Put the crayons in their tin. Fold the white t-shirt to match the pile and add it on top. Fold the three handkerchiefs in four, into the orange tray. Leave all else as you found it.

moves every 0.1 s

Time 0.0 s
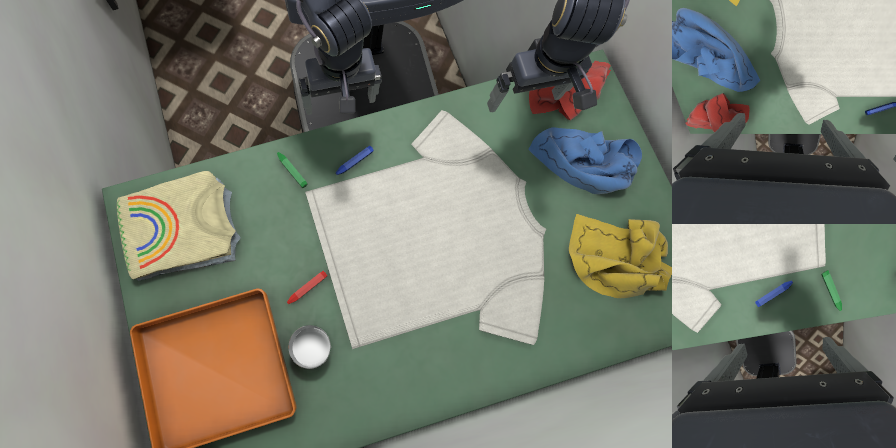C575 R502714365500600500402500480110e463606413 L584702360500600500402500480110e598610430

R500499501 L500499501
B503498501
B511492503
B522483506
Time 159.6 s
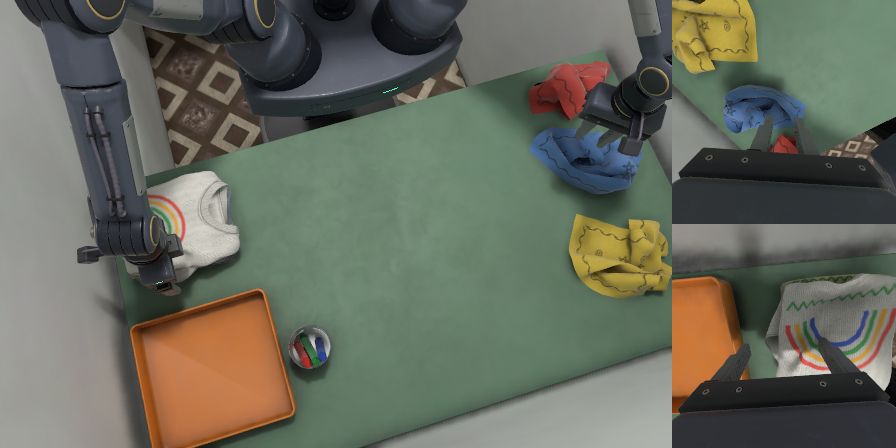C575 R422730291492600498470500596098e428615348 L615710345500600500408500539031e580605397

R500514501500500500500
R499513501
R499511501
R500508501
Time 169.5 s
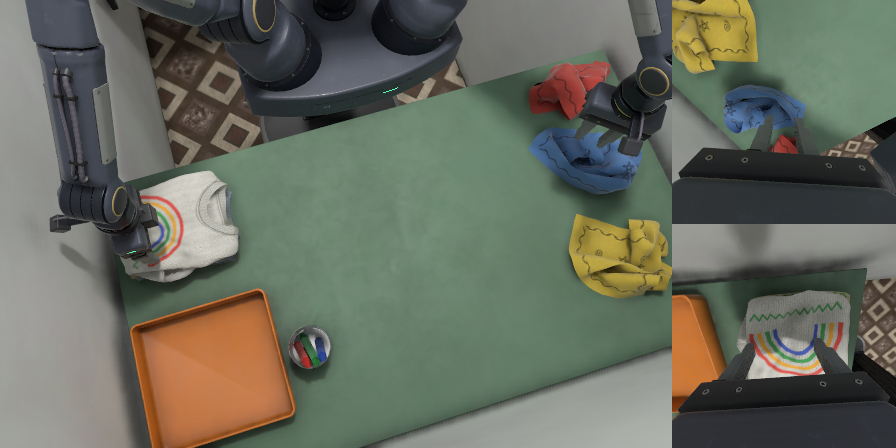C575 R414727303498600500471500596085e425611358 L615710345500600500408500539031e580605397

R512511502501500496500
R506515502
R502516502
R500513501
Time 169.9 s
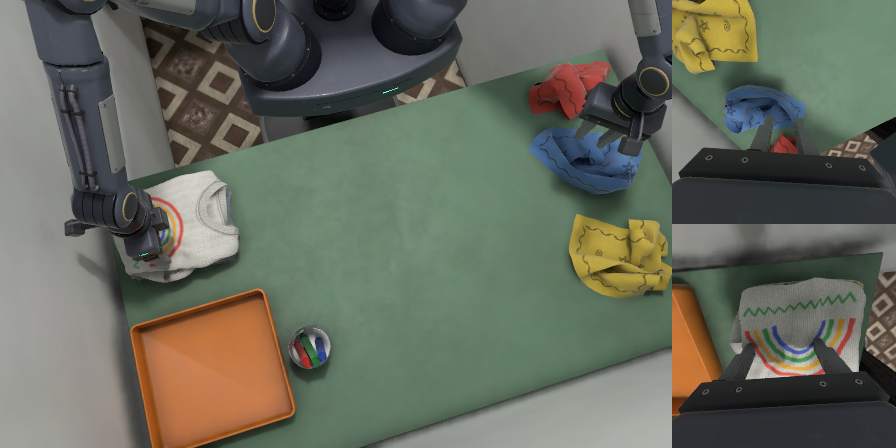C575 R416733304500600500471500596085e424614354 L615710345500600500408500539031e580605397

R500510501
R500507501
hold
hold
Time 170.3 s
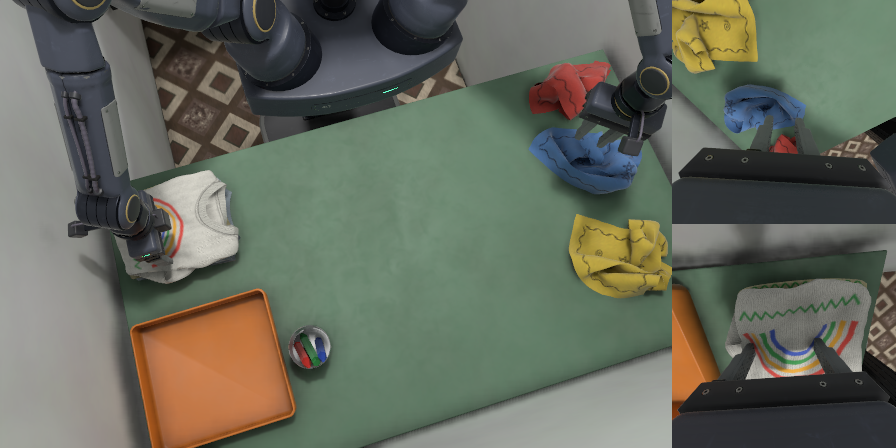C575 R416735304500600501471499596085e424615352 L616710345500600500408500539031e580605397

R500504500
hold
hold
hold
R501498501498500500490
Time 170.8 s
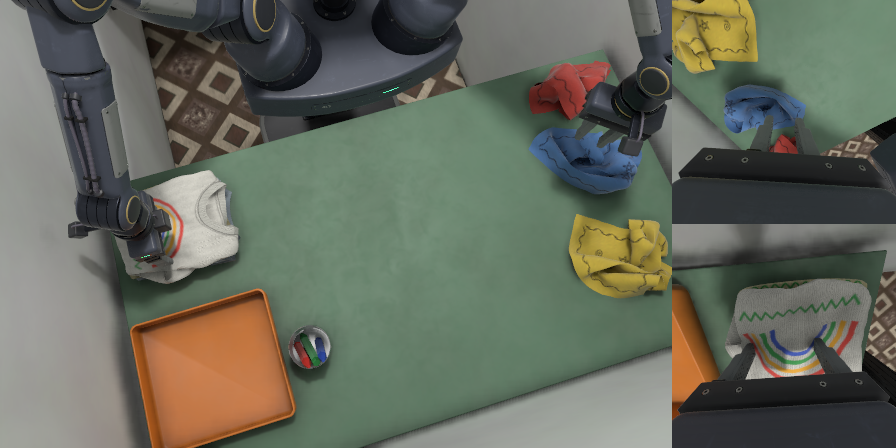C575 R416735304500600501471499596085e424615352 L616710345500600500408500539031e580605397

R502492501498500500490
R502485501499500499490
R504479502
R510482503
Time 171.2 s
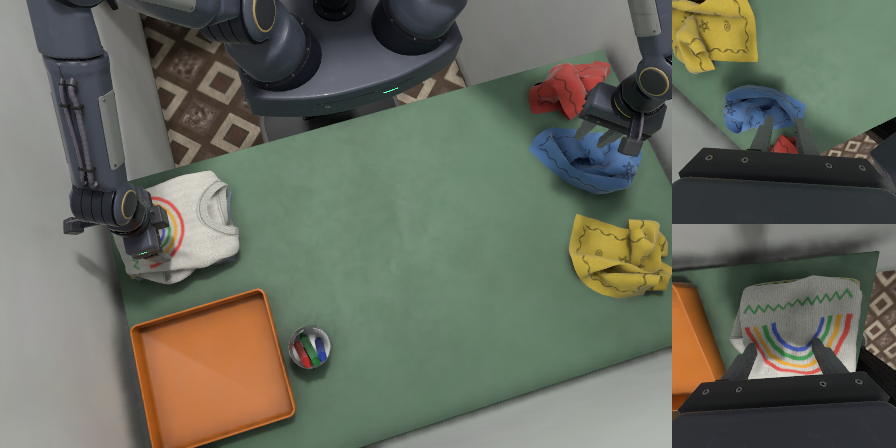C575 R417729304500600500471500596075e425612356 L615710345500600500408500539031e580605397

R516487504500500501485
R520494504
R523498504
R523502505
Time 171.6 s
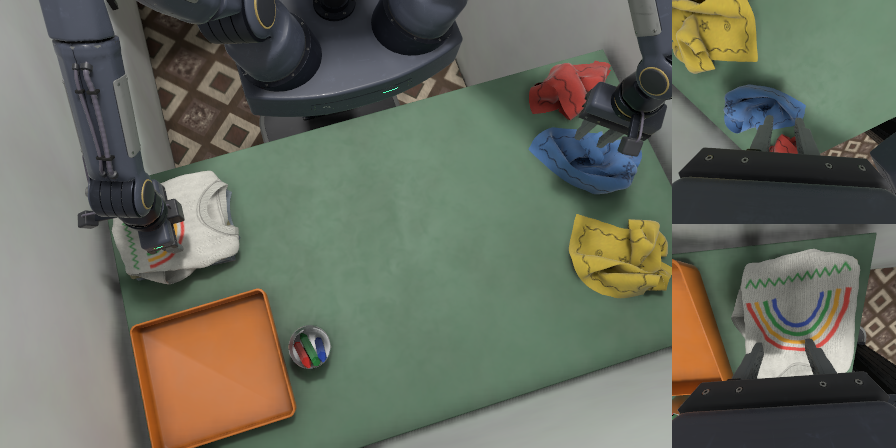C575 R426726306499600500471500596060e428610359 L615710345500600500408500539031e580605397

R520505505
R514510503
R507514502
R503516501
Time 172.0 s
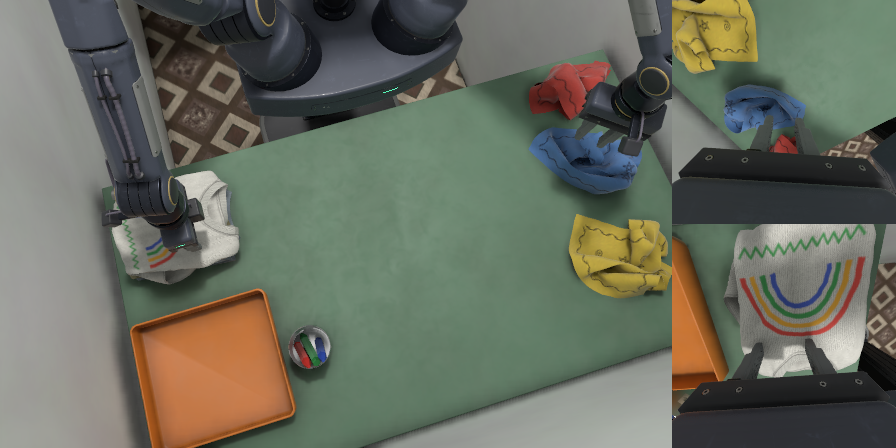C575 R432730307499600500471499596060e429611356 L615710345500600500408500539031e580605397

R501514501
R500511501
R500508501
hold
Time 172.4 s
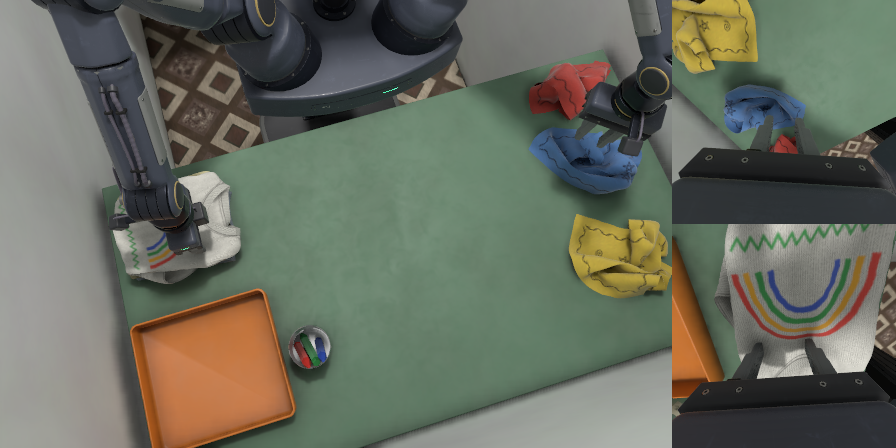C575 R432735307499600500471499596059e429613352 L615710345500600500408500539031e580605397

hold
R500502502499500499500
hold
hold
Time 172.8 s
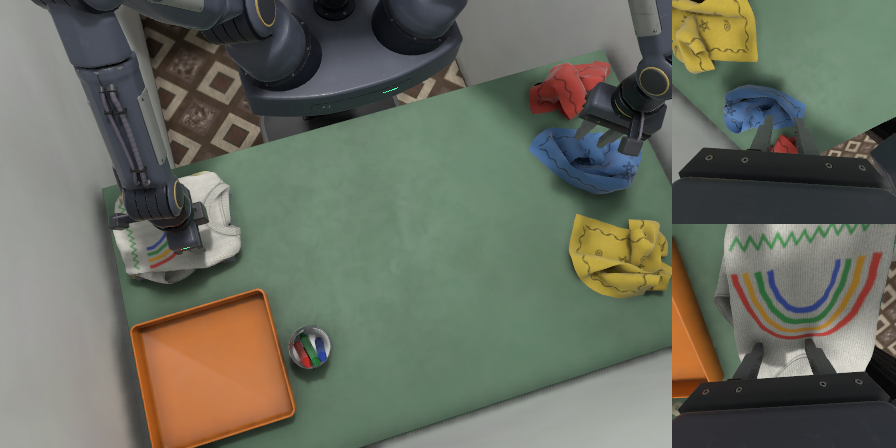C575 R432735307500600500471500596059e429612352 L615710345500600500408500539031e580605397

R500498501
R501493502
R503486502
R506478503499498501500
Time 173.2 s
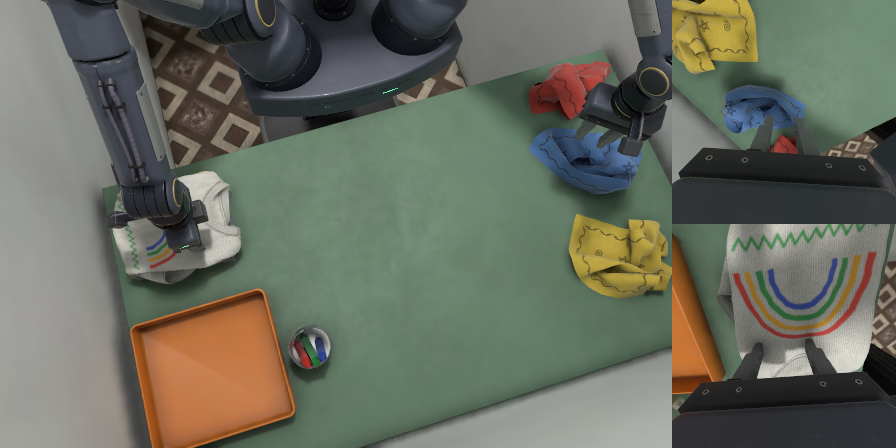C575 R433732307500600500471500596060e429611355 L615710345500600500408500539031e580605397

R512474504498496503500
R518474506498494505500
R523477508497491506500
R526479509496489507500
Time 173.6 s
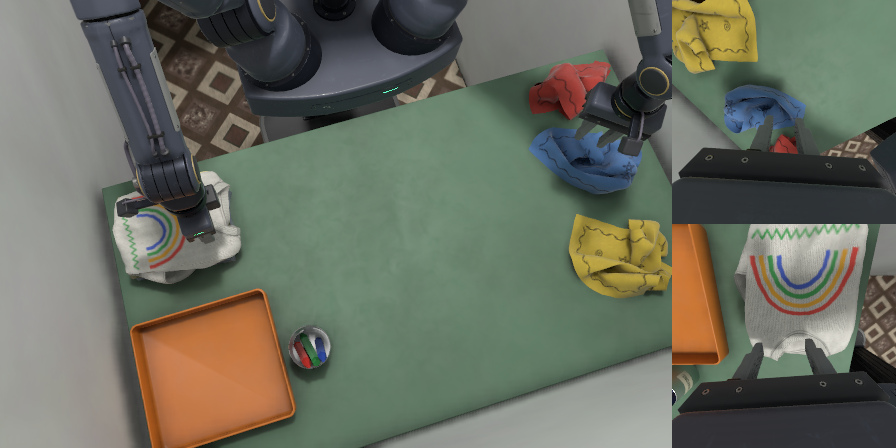C575 R440721310493600496462501592060e432606365 L615710345500600500408500539031e580605397

R528481509496488508500
R529482509496488508500
R525484508497490507500
R521486507497491506500
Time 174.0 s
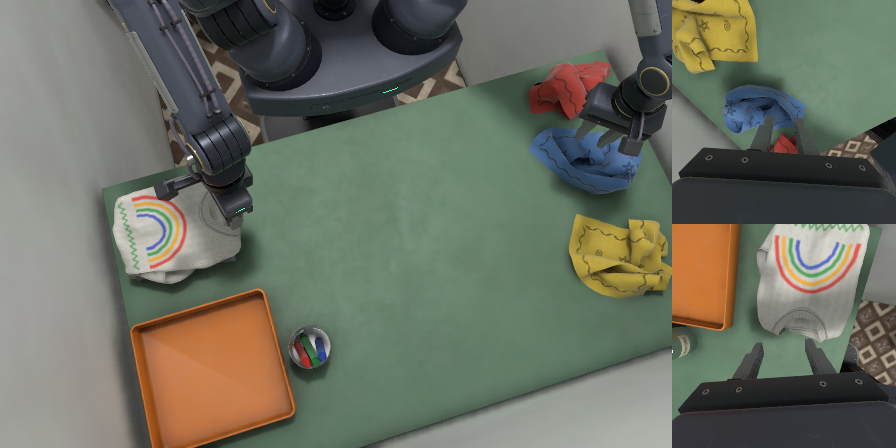C575 R452713313483598488446501584060e434603371 L616710345500600500408500539031e580605397

R516490505498493505500
R510494504499496503500
R505497502
hold
